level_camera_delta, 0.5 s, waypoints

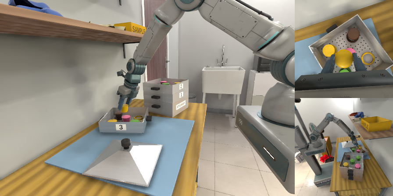R -134 260 802, -36 90 24, 57 1 82, 47. Camera 382, -1 27 96, 100 4 0

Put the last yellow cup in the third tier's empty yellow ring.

R564512573500510500499
